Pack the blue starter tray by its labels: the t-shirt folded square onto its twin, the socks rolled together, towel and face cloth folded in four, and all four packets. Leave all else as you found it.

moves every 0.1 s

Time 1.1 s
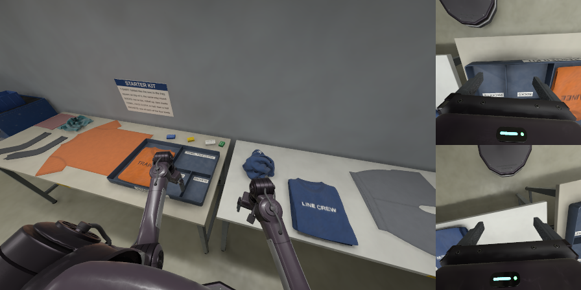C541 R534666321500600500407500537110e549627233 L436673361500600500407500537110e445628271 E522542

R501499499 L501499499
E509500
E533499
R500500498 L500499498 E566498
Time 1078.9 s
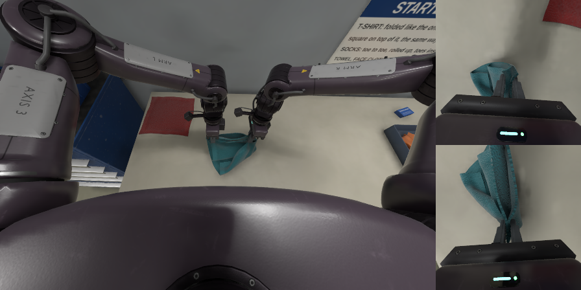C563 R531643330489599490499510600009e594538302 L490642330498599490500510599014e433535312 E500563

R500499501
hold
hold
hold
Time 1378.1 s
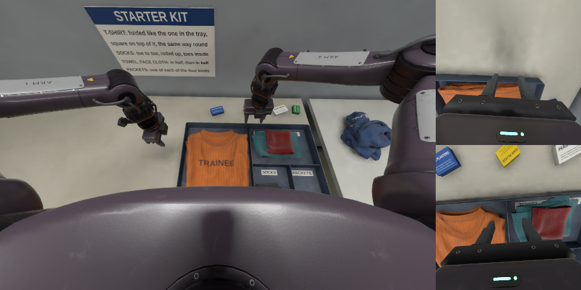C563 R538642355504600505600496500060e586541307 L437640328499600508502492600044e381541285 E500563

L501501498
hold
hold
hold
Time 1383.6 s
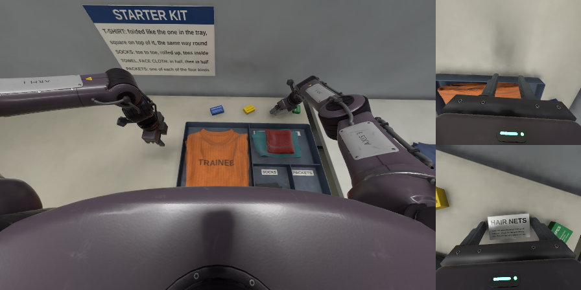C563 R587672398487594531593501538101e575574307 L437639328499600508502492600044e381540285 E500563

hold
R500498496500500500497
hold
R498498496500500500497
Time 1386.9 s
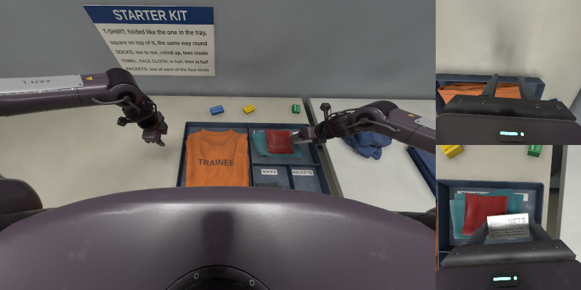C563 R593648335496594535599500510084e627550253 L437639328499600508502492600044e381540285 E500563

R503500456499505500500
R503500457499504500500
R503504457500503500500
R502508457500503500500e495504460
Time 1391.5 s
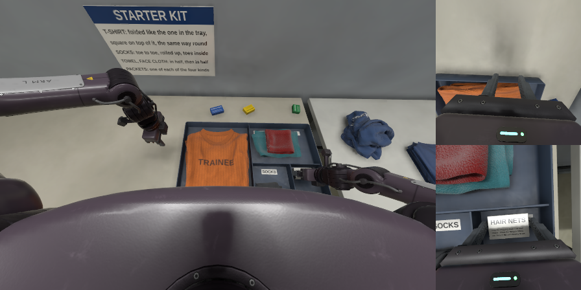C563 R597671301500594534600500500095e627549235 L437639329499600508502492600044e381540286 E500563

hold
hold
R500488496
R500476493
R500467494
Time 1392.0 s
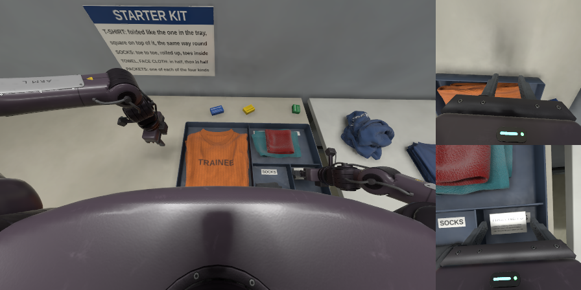C563 R597664300500594534600500500095e627547229 L437639329499600508502492600044e381540286 E500563

R498463497
R491465506500499500500
R482469517500497500500
R473475527500496500500
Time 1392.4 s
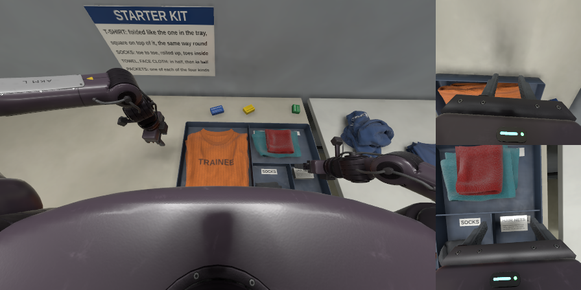C563 R592649305499594535600500503095e626545224 L437639329499600508502492600044e381540287 E500563

R467481533500496500500
R466489533500497500500
R467495530500497500500
R467498527500497499500
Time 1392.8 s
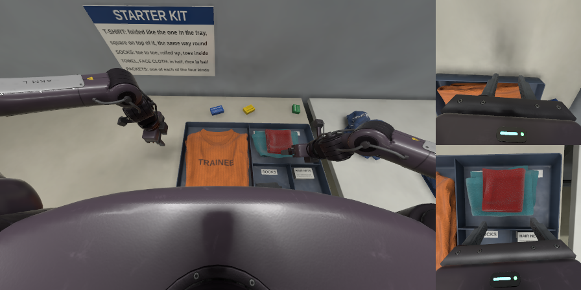C563 R577645318497594534600500508095e628550242 L437639329499600508502492600044e381540286 E500563

R467499527500497500500
R466499527500497500500
R465499528501497500500e487506551
R464499528501497500500e484504550
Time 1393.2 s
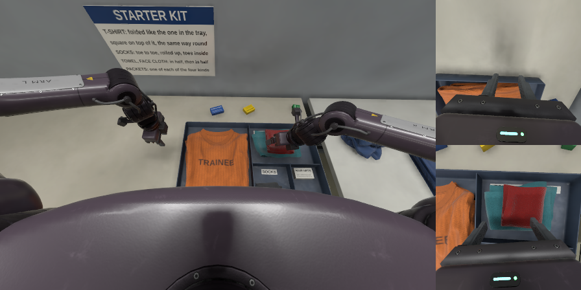C563 R562645331496594535599500512095e624554264 L437639328499600508502492600044e381540286 E500563

R465499528501497500500e480504547
R464499527500497500500
R464499527500497500500
R464499527
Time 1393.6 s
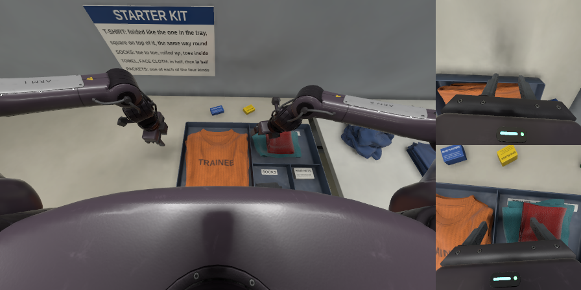C563 R546645343494594534599500516095e614556283 L437639328499600508502492600044e381540285 E500563

R465499527501498500500
R465499528501497500500
R465499528501497500500
R466499528501497500500
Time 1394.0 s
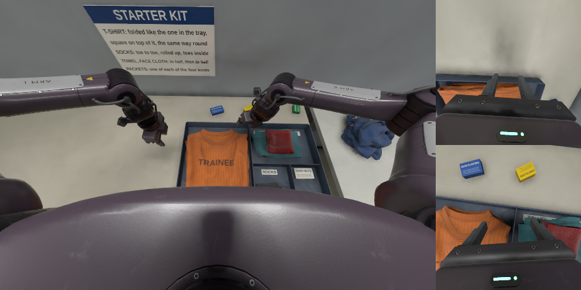C563 R531645356493593535598500520095e601558297 L437639328499600508502492600044e381540285 E500563

R467499528501497500500
R468500528500497501500e466501522
R469502528500497501500e464501520
R470506528501497500500
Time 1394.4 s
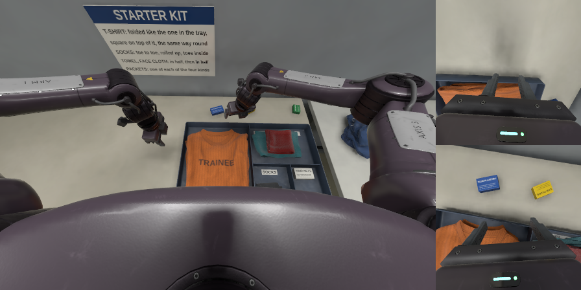C563 R518646367491593534597500524095e586559307 L437640328499600508502492600044e382540285 E500563

R471509528501497500500
R471512528501497500500
R471515529501498500500
R471517529501498501500
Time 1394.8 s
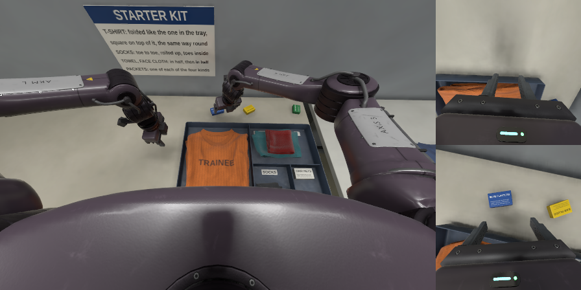C563 R505652380490593535596500528095e567562312 L437640328499600508502492600044e382540285 E500563

R473517528501497501503
R479514523
R486509516501498500500
R494504507
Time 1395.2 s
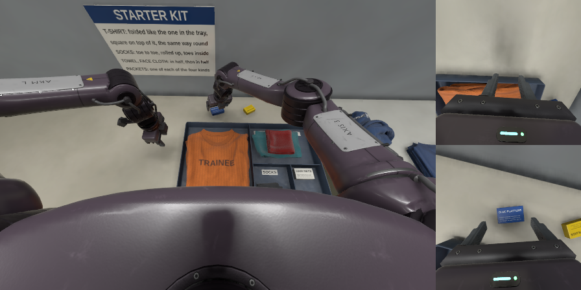C563 R495659391488593535595500532098e548567312 L437640328499600508502492600044e382540285 E500563

hold
hold
hold
hold
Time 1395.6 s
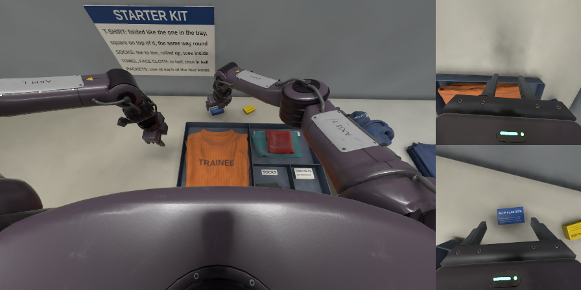C563 R494659392488593535595500532098e547567312 L437640328499600508502492600044e382540285 E500563

hold
hold
hold
L501499499
R503498498
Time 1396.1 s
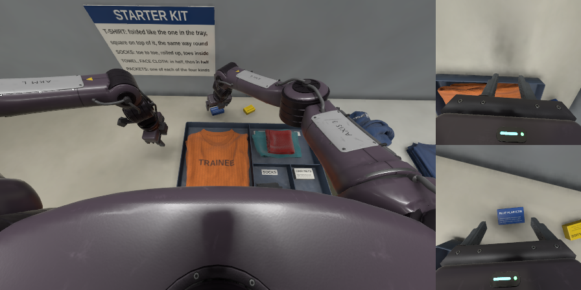C563 R494659392488593535595500532098e547567312 L437640328499600508502492600044e382540285 E500563

hold
R502499498
hold
hold
R501503499
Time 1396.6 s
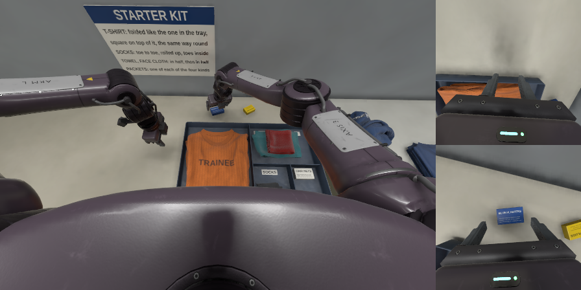C563 R495659392488593535595500532098e547567312 L437640328499600508502492600044e382540285 E500563

R501508501
R501514503
R501517504
R501515502
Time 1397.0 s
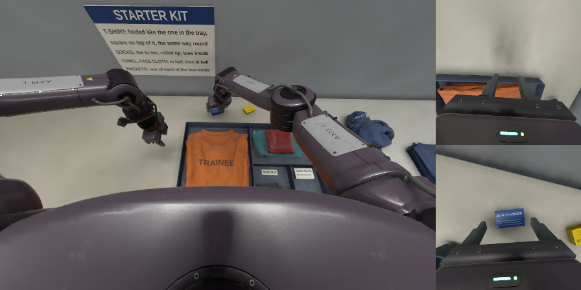C563 R495665394488593535595500532098e540571310 L437640328499600508502492600044e382540285 E500563

R501510501
R503510500e471510488
R502508499501499500497e477510489
R502505501
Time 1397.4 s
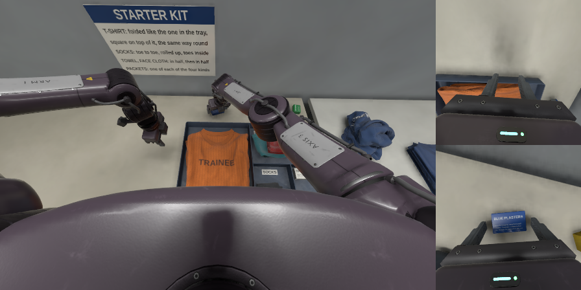C563 R495670395488593535595500533098e529575306 L437639328499600508502492600044e382540285 E500563

R501504500
R502504497
hold
hold
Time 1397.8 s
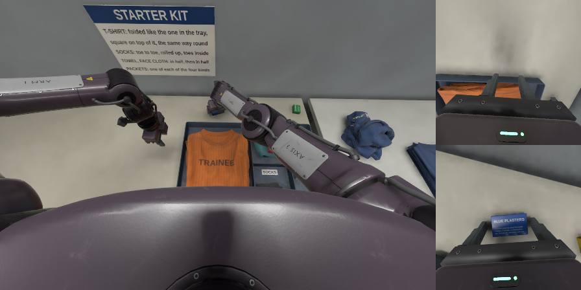C563 R494672396488593535594500533095e526578303 L437640328499600508502492600044e382540285 E500563

hold
hold
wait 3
R503497496
hold
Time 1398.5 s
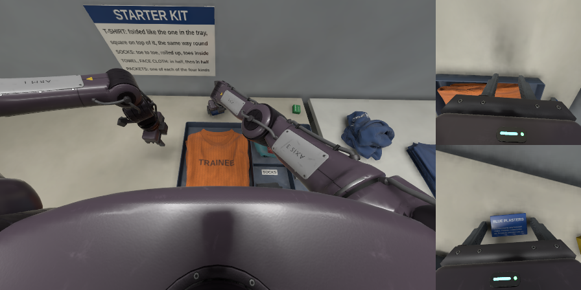C563 R495672396488593535595500533095e526578303 L437640328499600508502492600044e382540285 E500563

hold
R502498496500500500497
R502498496500500500496
hold
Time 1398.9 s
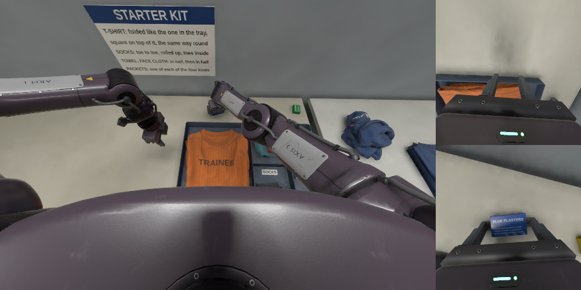C563 R494672396488593535595500533095e526578303 L437640328499600508502492600044e382540285 E500563

hold
hold
R502497496500500500497
hold
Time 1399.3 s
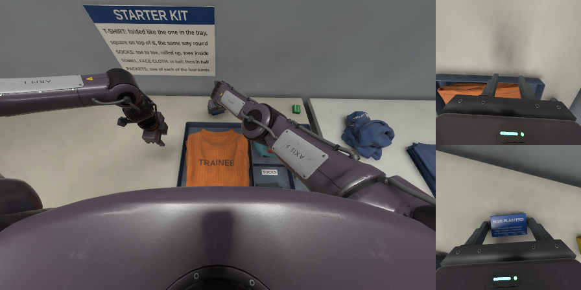C563 R494672396488593535595500533088e526578304 L437640328499600508502492600044e382540285 E500563

R502497496500500500497
hold
R503498496500500500497
hold
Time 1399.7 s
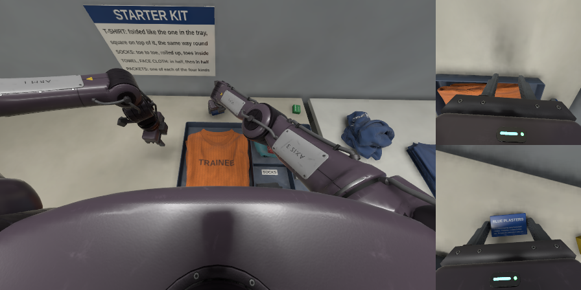C563 R495672396488593535595500533082e527577304 L437640328499600508502492600044e382540285 E500563

R502497496500500501497
hold
R502498496500500500497
hold
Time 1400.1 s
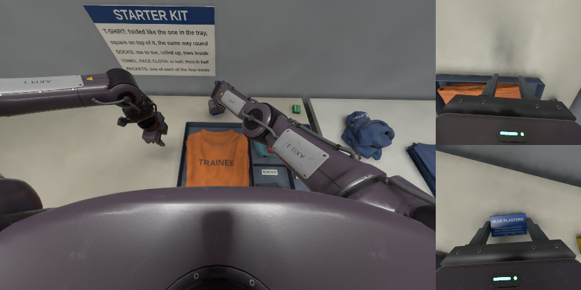C563 R495672396488593535595500533076e527577304 L437640328499600508502492600044e382540285 E500563

R502497496500499500497
R502497496
hold
hold
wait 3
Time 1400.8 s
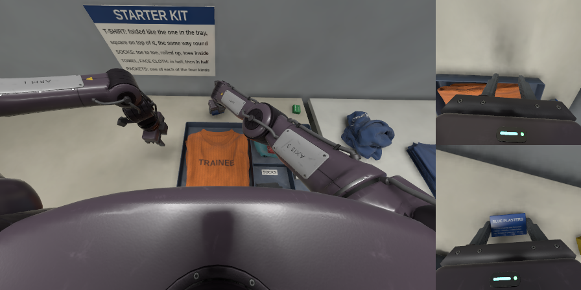C563 R494672396488593535594500533074e527577304 L437640328499600508502492600044e382540285 E500563

R502497495
hold
hold
hold
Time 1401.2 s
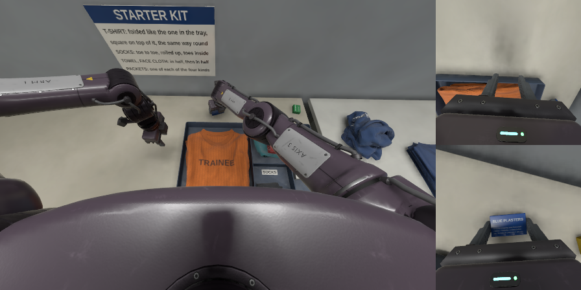C563 R494672396488593535594500533074e527577304 L437640328499600508502492600044e382540285 E500563

R502492497501501500500e499498500
R502488495e499495502
R504489493e507493506
R504488492e516492511
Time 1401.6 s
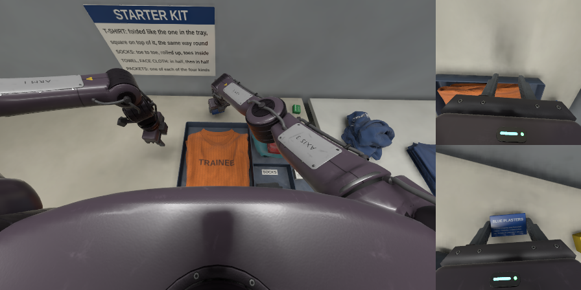C563 R495669396488593536595500532074e528575306 L437639328499600508502492600044e382540285 E500563

R504482492499500500500
R504476491
R505473490
R506475485
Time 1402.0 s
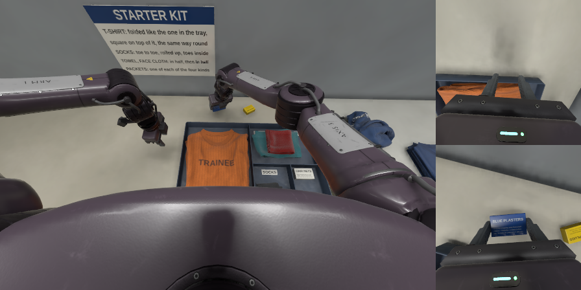C563 R496660394489593535595500532074e545569311 L437640328499600508502492600044e382540285 E500563

R512478479500502501500
R520480474500503501500
R527482468500503500500
R532484465500503500500
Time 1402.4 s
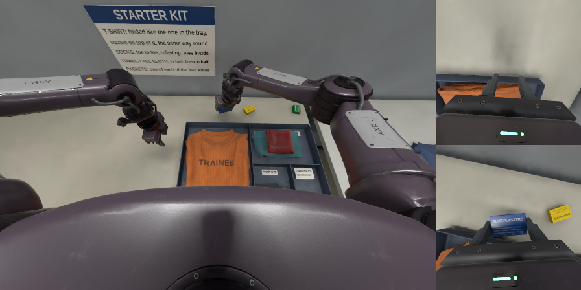C563 R506651382490593536596499528074e567564312 L437640328499600508502492600044e382540285 E500563

R535487463499503500500
R535491463499503500500
R533496464499502500500
R532499466499502500500
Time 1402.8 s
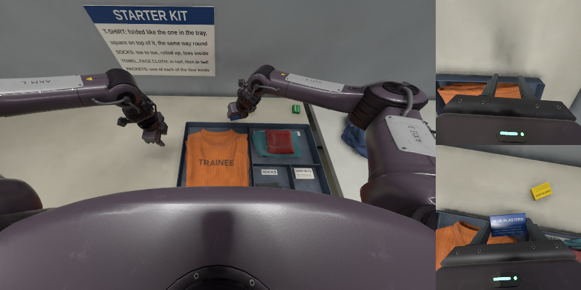C563 R521647367491593536597500524074e587562306 L437640328499600508502492600044e381540285 E500563

R532500467499503500500
R532500468500503500500
R532500469500503500500
R532500469499503500500
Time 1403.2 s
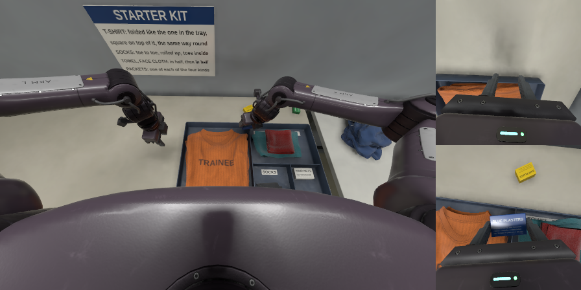C563 R533647355493593537598500520074e602562295 L437640328499600508502492600044e381540285 E500563

R533500469499503500500e529503470
R533500469500503500500e528502467
R533500469500502500500e526497466
R533500470500502500500e524493465
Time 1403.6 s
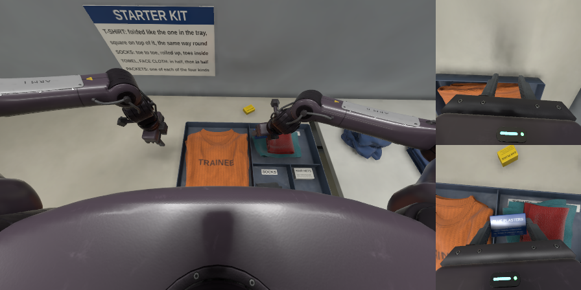C563 R548647342494593537599500516074e615561281 L437639328499600508502492600044e381540285 E500563

R533500469500503500500e522491463
R532500469500503500500
R532499469500503500500
R531499469500503500500
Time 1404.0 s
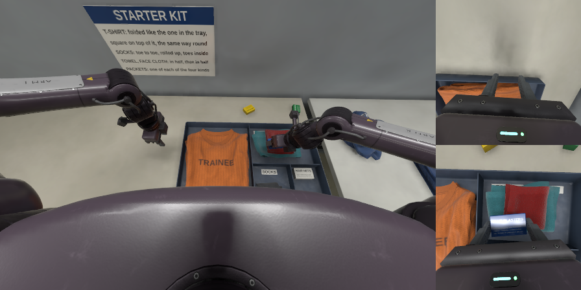C563 R562647329496593537599500511074e624557263 L437640328499600508502492600044e381540286 E500563

R530500468500503500500
R530500468500503500500
R529500467500503500500
R527500467500502500500
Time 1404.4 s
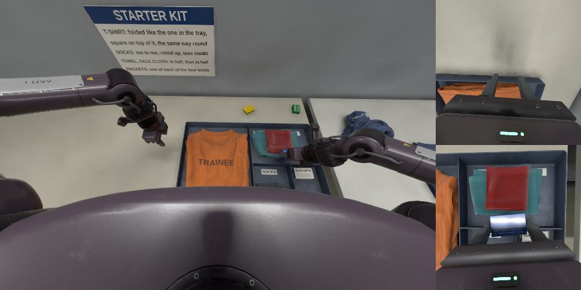C563 R575647315497593537600500507074e628550243 L437640329499600508502492600044e381540286 E500563

R526502466500502500500
R526506466500503500500e495482461
R525509465500503500500e493484466
R524512465500502500500e492483471
